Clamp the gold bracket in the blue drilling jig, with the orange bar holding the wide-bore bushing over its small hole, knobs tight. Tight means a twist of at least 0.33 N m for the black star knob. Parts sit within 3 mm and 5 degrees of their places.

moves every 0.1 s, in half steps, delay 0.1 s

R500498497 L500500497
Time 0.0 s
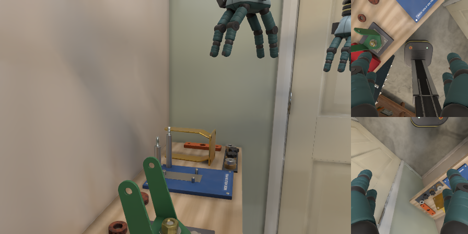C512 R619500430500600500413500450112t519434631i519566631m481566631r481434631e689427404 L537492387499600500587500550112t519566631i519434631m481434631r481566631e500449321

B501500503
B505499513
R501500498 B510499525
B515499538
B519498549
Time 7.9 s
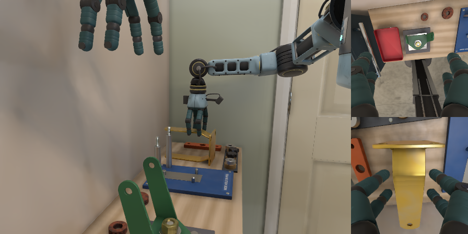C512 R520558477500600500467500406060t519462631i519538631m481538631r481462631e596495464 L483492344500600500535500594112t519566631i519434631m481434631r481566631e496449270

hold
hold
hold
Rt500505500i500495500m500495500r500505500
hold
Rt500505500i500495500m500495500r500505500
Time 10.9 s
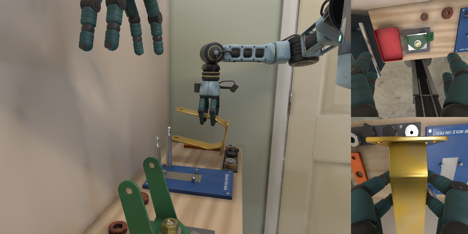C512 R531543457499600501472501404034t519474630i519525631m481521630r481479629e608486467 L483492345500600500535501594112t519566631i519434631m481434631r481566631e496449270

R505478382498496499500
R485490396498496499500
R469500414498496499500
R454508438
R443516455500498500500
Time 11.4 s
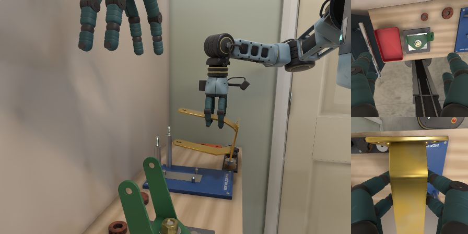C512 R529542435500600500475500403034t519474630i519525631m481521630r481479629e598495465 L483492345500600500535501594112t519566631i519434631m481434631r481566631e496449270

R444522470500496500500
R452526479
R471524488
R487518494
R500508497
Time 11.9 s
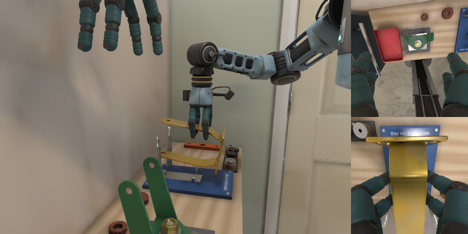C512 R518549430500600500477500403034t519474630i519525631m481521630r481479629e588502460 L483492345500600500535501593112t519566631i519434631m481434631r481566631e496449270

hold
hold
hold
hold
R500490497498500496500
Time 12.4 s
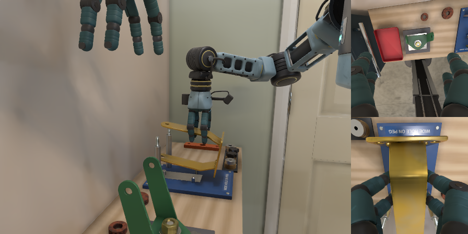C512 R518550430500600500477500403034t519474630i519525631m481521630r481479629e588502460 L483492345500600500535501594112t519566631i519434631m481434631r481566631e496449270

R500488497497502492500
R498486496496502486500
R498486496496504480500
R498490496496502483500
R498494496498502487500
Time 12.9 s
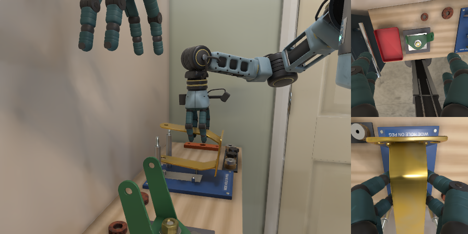C512 R517550430509600497475499403034t519474630i519525631m481521630r481479629e583503458 L483492345500600500535501594112t519566631i519434631m481434631r481566631e496449270

R500504497
R501508498
R504506498
hold
hold
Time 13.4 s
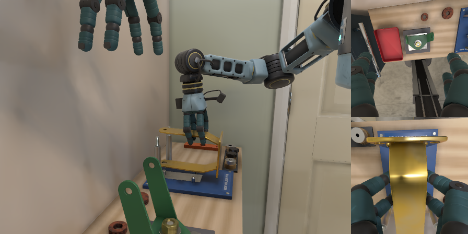C512 R517552430513599496474500403034t519474630i519525631m481521630r481479629e583504457 L483492345500600500535501593112t519566631i519434631m481434631r481566631e496449270

Ri500484494r500508498
hold
hold
R503498497
R504506495
R504510495
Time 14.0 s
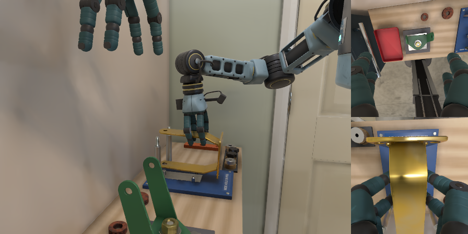C512 R517553430513599496474500403034t519474630i519525630m481521630r481479630e583504457 L483492345500600500535500594112t519566631i519434631m481434631r481566631e496449270

R504508495
R503506497
R503506497
R503508497
R503508497
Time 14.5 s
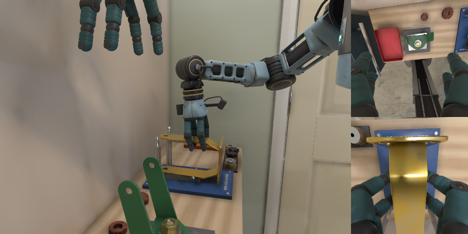C512 R518557429513599496474500403034t519474630i519525630m481521630r481478630e583505457 L483492344500600500535500594112t519566631i519434631m481434631r481566631e496449270

R501508498
R503506497
hold
Ri500487496m500494498
hold
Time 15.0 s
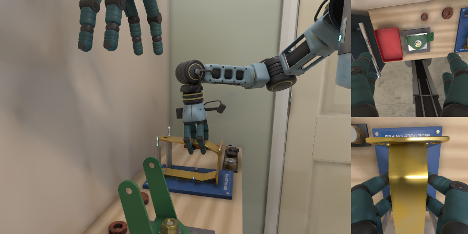C512 R517559430513599496474500403030t518475630i519522629m481518629r481479629e583506456 L483492345500600500535500594112t519566631i519434631m481434631r481566631e496449270

hold
R504488495
R503478497
R503462497
R501448498
R500448500
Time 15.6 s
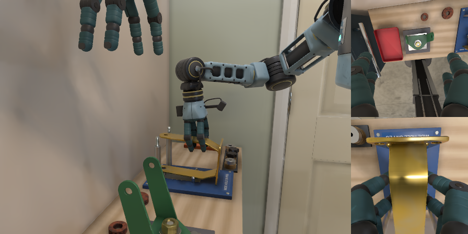C512 R518555429513599496475500403031t518475630i519522629m481519629r481480629e583505457 L483492345500600500535501594112t519566631i519434631m481434631r481566631e496449270

R500458500
R501478498
R501494498
hold
hold
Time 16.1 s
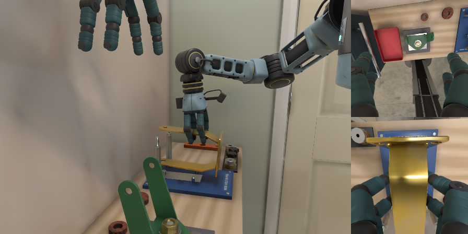C512 R517552430513599496474500403031t518475630i519522629m481519629r481480629e582504458 L483492345500600500535500594112t519566631i519434631m481434631r481566631e496449270

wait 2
R501488496500500497500
R500484497497500495500
R497482497497498492500e479494497
R496482499496498489500e476488500
R497488497e479488500
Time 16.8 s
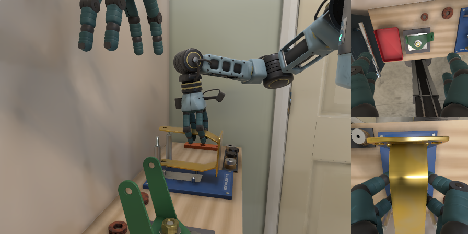C512 R517551430516599495475499403031t518475630i519522629m481519629r481480629e580503457 L483492345500600500535501594112t519566631i519434631m481434631r481566631e496449270

R498494499500500494500e486488501
R501502498500500497500e494494500
R503506500t500508498m500496499e496498499
R504504498e498502499
Re497500500
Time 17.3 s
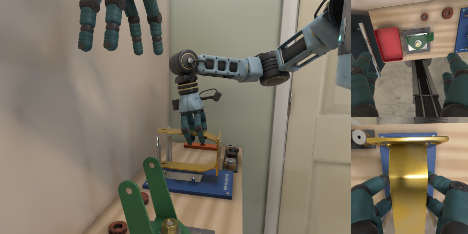C512 R516553430519598494475499403031t518475630i519523629m481519629r481480629e579502457 L483492345500600500535500593112t519566631i519434631m481434631r481566631e496449270

hold
R500490497
hold
hold
R503498497
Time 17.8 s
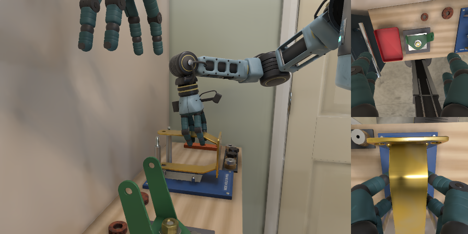C512 R516553430519598494475499403031t518475630i519523629m481519629r481480629e579502457 L483492345500600500535500594112t519566631i519434631m481434631r481566631e496450270

R504504498
R504508498
R501508498
R501508498
R503508497
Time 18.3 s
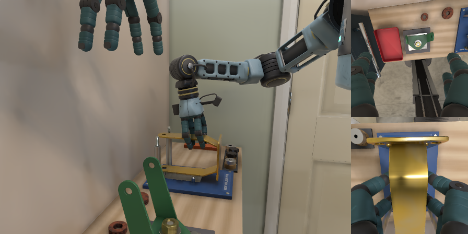C512 R517556430519598494475499403031t518475630i519523629m481519629r481480629e579503457 L483492345500600500535500594112t519566631i519434631m481434631r481566631e496450270

R503508497
R503508497
R501506498
R501504498
hold
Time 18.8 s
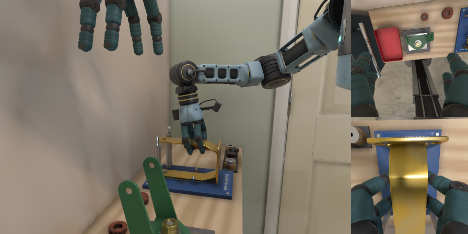C512 R517560430519598494475499403031t518476630i519523629m481519629r481481629e579504457 L483492345500600500535500594112t519566631i519434631m481434631r481566631e496450270

R503496497
hold
hold
R503502497t500504499i500493498m500498499r500502499
Rt500499500i500501500m500501500r500499500
R503500497t500498500i500502500m500503500r500497500
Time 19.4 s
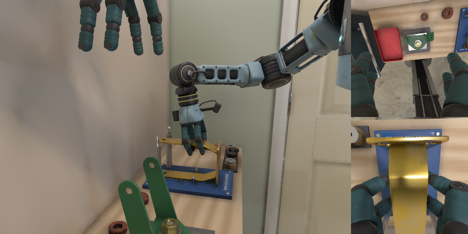C512 R517560430520598494475499403030t518476629i519522629m481518629r481481629e579504456 L483492344500600500535500594112t519566631i519434631m481434631r481566631e496450270

Rt500496500i500505500m500505500r500495500
Rt500489501i500512501m500514501r500486501
Rt500485501i500513501m500515502r500484502
Rt500491501m500513502
Rt500497501i500506501m500508501
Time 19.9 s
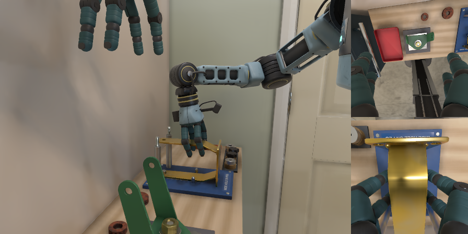C512 R517560430520598494475499403055t518462631i519534630m481532630r481467630e579504456 L483492344500600500535500594112t519566631i519434631m481434631r481566631e496450270

hold
Rr500498500
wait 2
R501492498m500501500
R501484498
R503470500
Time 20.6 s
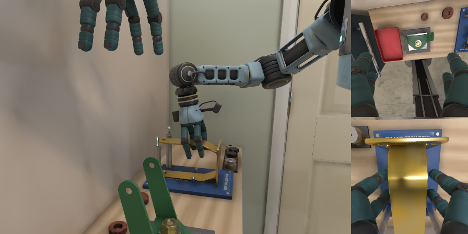C512 R517560430520598494475499403060t518462631i519538631m481537631r481462631e579504456 L483492344500600500535500594112t519566631i519434631m481434631r481566631e496450270

R503456500
R503442503500502503500t500488500i500512500m500512500r500488500
R503432508502502504500m500513500r500487500e500466518
R504434517503502508500i500510500e509458524
R504448525504502511500i500505500e517462523
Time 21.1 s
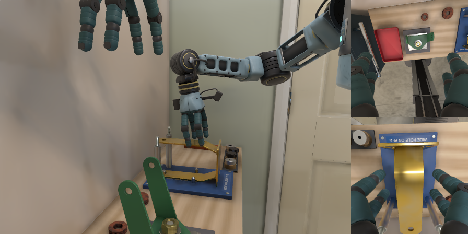C512 R517549431517598495475499403080t518451632i519547631m481547631r481453631e580498460 L483492344500600500535500594112t519566631i519434631m481434631r481566631e496450270

R508468536504502514500
R509488548505502518500
R511506566505504518500
R514518584505504515500
R518526601505502512500
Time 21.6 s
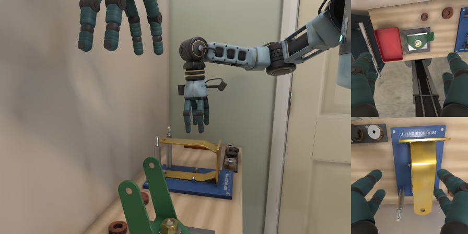C512 R518544442505600498472500404084t518450631i519550631m481550631r481450631e590493465 L483492344500600500535500594112t519566631i519434631m481434631r481566631e496449270

R521530609503502508500
R521534615
R523536616502500504500
R523538616
R521540615
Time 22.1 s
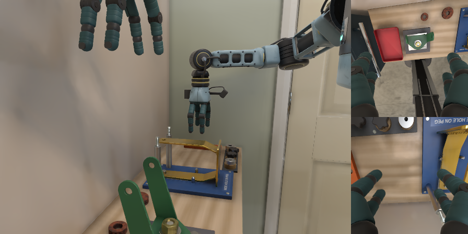C512 R522552467500600499472499404084t518450631i519550631m481550631r481450631e599489467 L483492344500600500535500594112t519566631i519434631m481434631r481566631e496449270

R521544612
R520548611
R519552605
R518552598
R515550585
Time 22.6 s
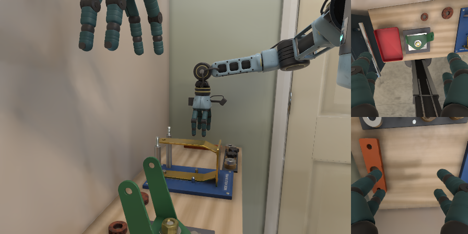C512 R526563493500600499472499404084t518450631i519550631m481550631r481450631e595492466 L483492345499600500535500594112t519566631i519434631m481434631r481566631e496449270

R511546569
R509538548
R506530527
R504520511
R500510503
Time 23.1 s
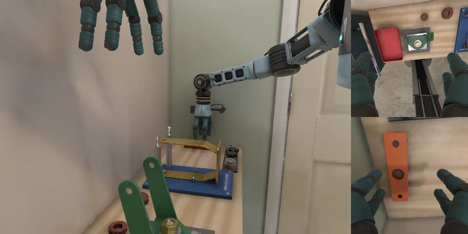C512 R528572506500600499472499404084t518450631i519550631m481550631r481450631e588496463 L483492345499600500535500593112t519566631i519434631m481434631r481566631e496449270

hold
hold
R501498496
hold
hold
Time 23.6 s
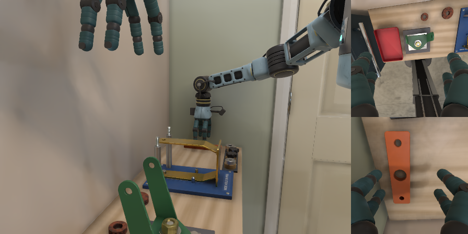C512 R528573506500600500472500404084t518450631i519550631m481550631r481450631e588496463 L483492345500600500535500594112t519566631i519434631m481434631r481566631e496449270

R501508498
R501518498
R500528497
R500530497
R501530496
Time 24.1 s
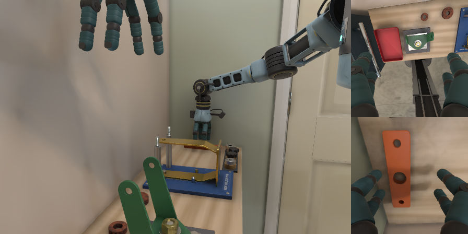C512 R528578506500600500472500404084t518450631i519550631m481550631r481450631e585498462 L483492345500600500535500594112t519566631i519434631m481434631r481566631e496449270

R503526497
R503520497
R501512498
hold
hold
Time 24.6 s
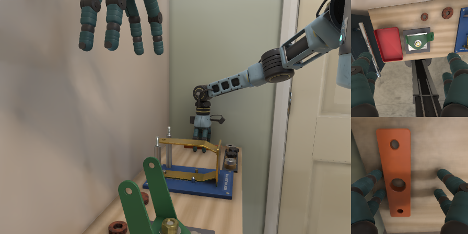C512 R528582507500600500472500404084t518450631i519550631m481550631r481450631e583499460 L483492345500600500535500594112t519566631i519434631m481434631r481566631e496449270

R501498496
Rt500504500i500496500m500494500r500506500
hold
R503498497t500504500i500495500m500494500r500506500
Rt500504500i500495500m500494500r500501500
Rt500504500i500495500m500494500
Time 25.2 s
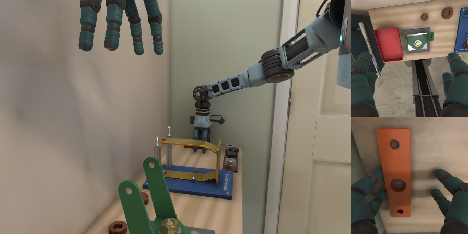C512 R528583507500600500472500404075t518454631i519546631m481544631r481454631e583499460 L483492345500600500535501594112t519566631i519434631m481434631r481566631e496449270

R501498496t500499500i500495500m500494500
Ri500495500m500495500
Ri500495500m500495500
Ri500495500m500495500
Ri500495500m500495500
Ri500495500m500495500
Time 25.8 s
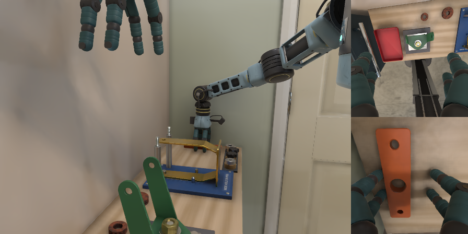C512 R528583507500600500472500404069t518453631i519538631m481536631r481453631e583499460 L483492344500600500535500594112t519566631i519434631m481434631r481566631e496449270

Ri500495500m500495500
Ri500495500m500495500
Ri500495500m500495500
Ri500495500m500495500
Ri500495500m500495500
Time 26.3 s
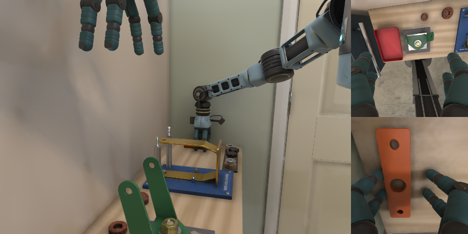C512 R528583507500600500472500404062t518453631i519531631m481529631r481453631e583499460 L483492345500600500535501594112t519566631i519434631m481434631r481566631e496449270

Ri500495500m500495500
Ri500495500m500495500
Ri500494500m500495500
Ri500494500m500495500
Ri500494500m500495500
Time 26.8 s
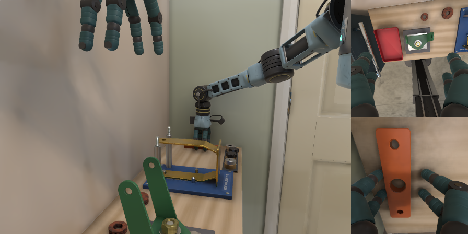C512 R528583507500600500472500404054t518453631i519524631m481522631r481453631e583499460 L483492345500600500535501594112t519566631i519434631m481434631r481566631e496449270

Ri500494500m500495500
Ri500494500m500495500
Ri500494500m500495500
Ri500494500m500495500
Ri500494500m500495500
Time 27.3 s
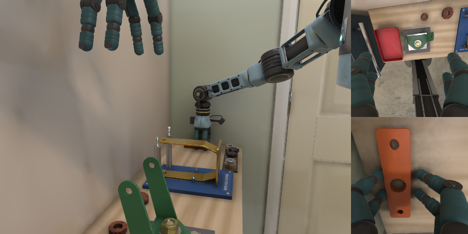C512 R528583507500600500472500404046t518453631i519515631m481514631r481453631e583499460 L483492345500600500535501594112t519566631i519434631m481434631r481566631e496449270

Ri500494500m500495500
Ri500494500m500495500
Ri500494500m500495500
Ri500499500m500495500
Rt500507500i500490495m500491496r500512500
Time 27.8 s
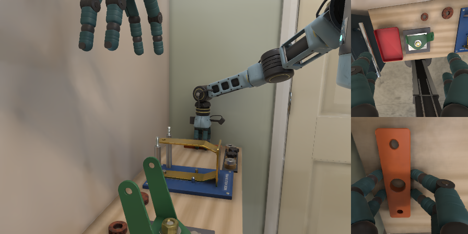C512 R528583506500600500472500404037t518454631i519507631m481507631r481454631e583499460 L483492344500600500535500594112t519566631i519434631m481434631r481566631e496449270

Rt500522498i500472482m500474483r500535495
Rt500536494i500460467m500462468r500553485
Rt500538492i500458462m500459463r500557481
Rr500556480
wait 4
R501494496
hold
hold
hold
R503486497
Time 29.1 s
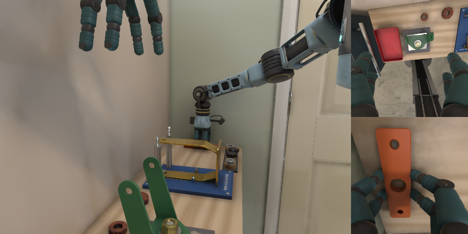C512 R528583506500600500472500404034t518456631i519507631m481506631r481456631e583499460 L483492345500600500535501594112t519566631i519434631m481434631r481566631e496449270

R504476495
R501464493501494498500
R498456490501488498500
R492442479500478500500
R487434470502472501500
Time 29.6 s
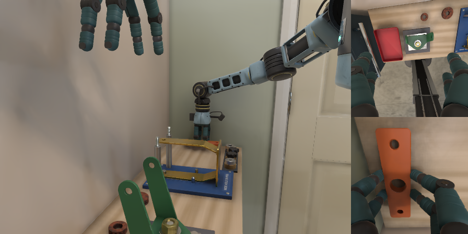C512 R527577505500600500478500402034t518456631i519507631m481506631r481456631e587497462 L483492345500600500535501594112t519566631i519434631m481434631r481566631e496449270

R482426454502464501500
R475424443502460501500
R472420432500456500500
R467420426500456500500
R465422419500456500500
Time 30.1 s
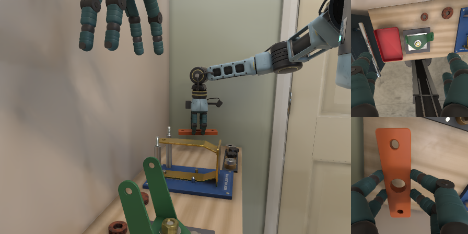C512 R521561493500600500509500400034t518456631i519507631m481506631r481456631e592492465 L483492345500600500535501594112t519566631i519434631m481434631r481566631e496449270

R465424413500456500500
R464426407500454500500
R465428403500454500500
R464430399500454500500
R462434398500456500500
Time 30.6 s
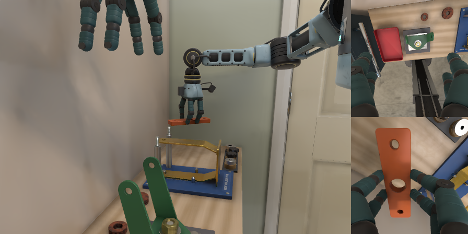C512 R513546473500600500542500409034t518456631i519507631m481506631r481456631e590489466 L483492345500600500535501594112t519566631i519434631m481434631r481566631e496449270

R462440398500456500500
R461446399500456500500
R462456400500454500500
R461468405500454500500
R462482410499454502500
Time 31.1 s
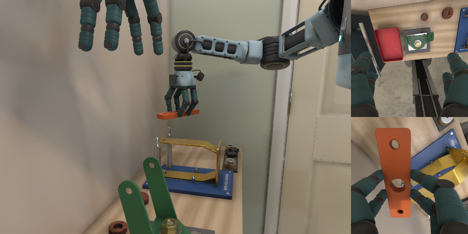C512 R504536452501600500571500429034t518456631i519507631m481506631r481456631e580490463 L483492345500600500535501594112t519566631i519434631m481434631r481566631e496449270

R464496417499456502500
R469504430500456503500
R475508443502456501500
R483508459502458501500i500459463r500555480
R488506471499462502500
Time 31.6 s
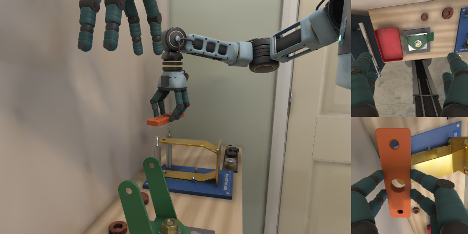C512 R497538437501600500591499458034t518456631i519507631m481506631r481456631e570492458 L483492344500600500535501593112t519566631i519434631m481434631r481566631e496449270

R495504482499468502500
R498502490500474503500
R501506496502482501500
R503508497502488501500
hold
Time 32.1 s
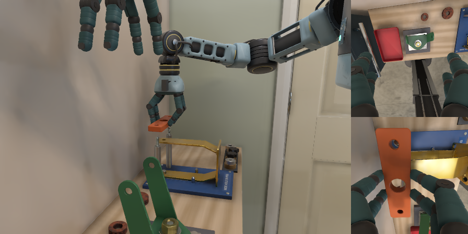C512 R496541435501600500597499476034t518456631i519507631m481506631r481456631e569493457 L483492344500600500535500594112t519566631i519434631m481434631r481566631e496449270

R503498497500498503500
hold
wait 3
R503494500
hold
hold
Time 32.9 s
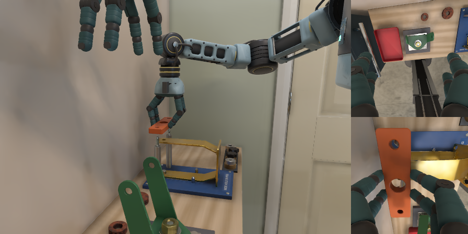C512 R496541435500600500597500477034t518456631i519507631m481506631r481456631e570493458 L483492344500600500535500594112t519566631i519434631m481434631r481566631e496449270

hold
R504500498
R504508498i500459464r500554480
R503510497
R503508497
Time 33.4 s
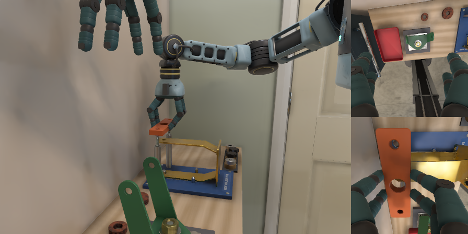C512 R496543435500600500597500477034t518456631i519507631m481506631r481456631e570493457 L483492344500600500535500594112t519566631i519434631m481434631r481566631e496449270

R503508497
R503510497
R503514497
R503516497
R503518497
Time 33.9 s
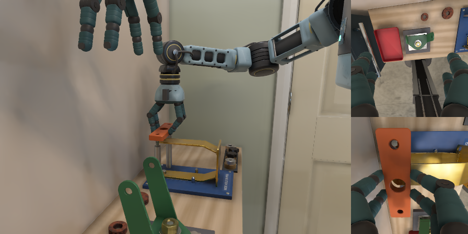C512 R496547435500600500597500477034t518456631i519507631m481506631r481456631e570495457 L483492345500600500535500593112t519566631i519434631m481434631r481566631e496449270

R503518497
R503514497
R503508497
hold
hold
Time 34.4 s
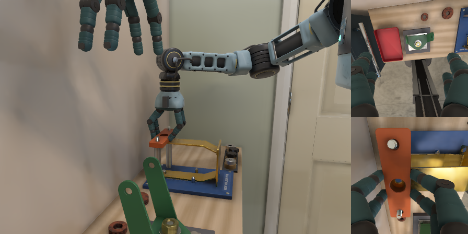C512 R496551435500600500597500477034t518456631i519507631m481506631r481456631e570496456 L483492344500600500535500594112t519566631i519434631m481434631r481566631e496449270

hold
R503500497t500519498i500476486m500476485r500530495
Rt500501500i500501500m500501500r500501500
Rt500498500i500502500m500502500r500498500
Rt500496500i500504500m500504500r500496500
Rt500491500i500516499m500516499r500491500
R503498500t500480500i500540499m500540499r500479500
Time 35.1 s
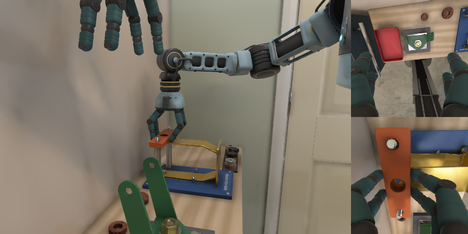C512 R496551435500600500597500477042t518452631i519511631m481510631r481452631e570496456 L483492344500600500535500594112t519566631i519434631m481434631r481566631e496449270

Rt500486500i500540500m500540500r500486500
Rt500497500i500530499r500496500
Rt500507500i500514499m500513499r500506500
Rt500509500i500505499r500509500
Rt500507500i500501500r500508500
